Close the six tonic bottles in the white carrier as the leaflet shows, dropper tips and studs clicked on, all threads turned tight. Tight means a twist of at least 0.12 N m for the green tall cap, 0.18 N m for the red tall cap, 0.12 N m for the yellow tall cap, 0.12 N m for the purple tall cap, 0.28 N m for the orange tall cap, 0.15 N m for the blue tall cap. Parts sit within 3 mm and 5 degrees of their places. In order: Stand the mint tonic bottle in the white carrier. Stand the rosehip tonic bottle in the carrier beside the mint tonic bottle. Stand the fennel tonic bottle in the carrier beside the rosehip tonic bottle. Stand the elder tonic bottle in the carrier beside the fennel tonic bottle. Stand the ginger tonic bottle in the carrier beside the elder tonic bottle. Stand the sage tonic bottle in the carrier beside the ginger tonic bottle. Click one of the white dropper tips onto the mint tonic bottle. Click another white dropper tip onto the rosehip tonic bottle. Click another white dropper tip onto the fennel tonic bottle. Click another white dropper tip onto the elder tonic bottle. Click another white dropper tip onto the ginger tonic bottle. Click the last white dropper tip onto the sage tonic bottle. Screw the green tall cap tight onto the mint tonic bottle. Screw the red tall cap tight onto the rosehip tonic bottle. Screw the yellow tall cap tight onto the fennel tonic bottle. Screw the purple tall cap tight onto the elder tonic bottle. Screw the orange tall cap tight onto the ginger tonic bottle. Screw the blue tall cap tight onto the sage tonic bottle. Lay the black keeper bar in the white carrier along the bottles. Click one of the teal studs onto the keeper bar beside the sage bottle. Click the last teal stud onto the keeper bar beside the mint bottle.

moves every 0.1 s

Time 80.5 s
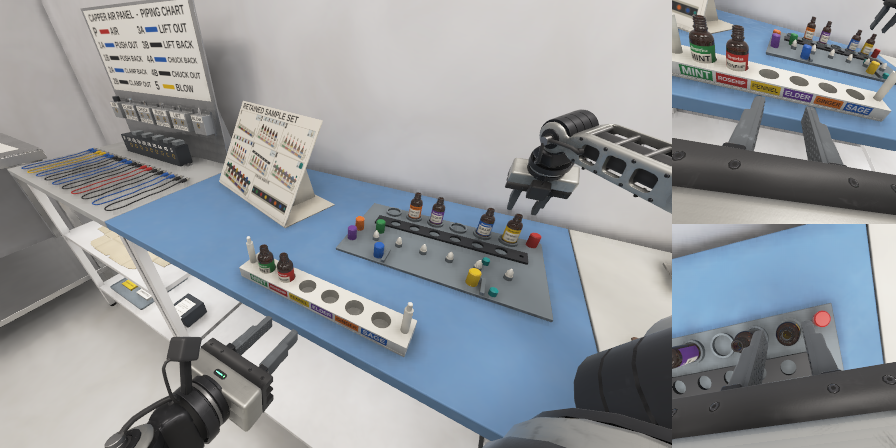C533 R611579393520591537588500453038e612536302 L480593322548517586587500451041e402579225

hold
hold
hold
R500512500499500500505
R500524501
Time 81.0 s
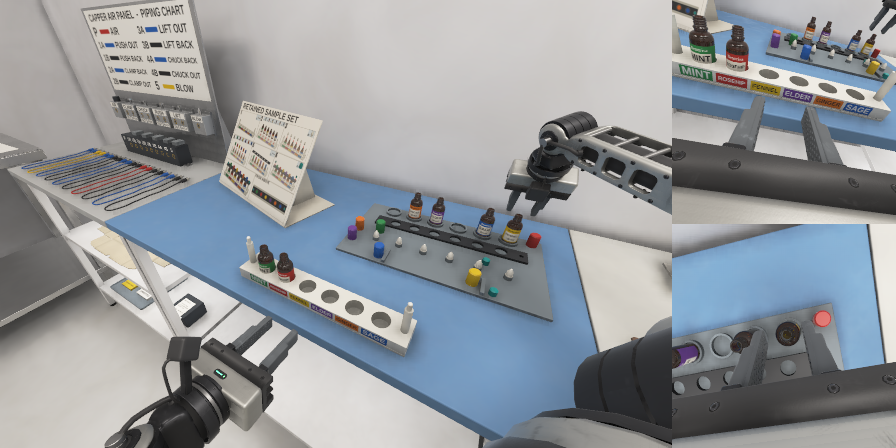C533 R611581393520591537588500452038e612536302 L480593322548517586587500451041e402579225

R500528501
R500526500
R500517499
R500508500
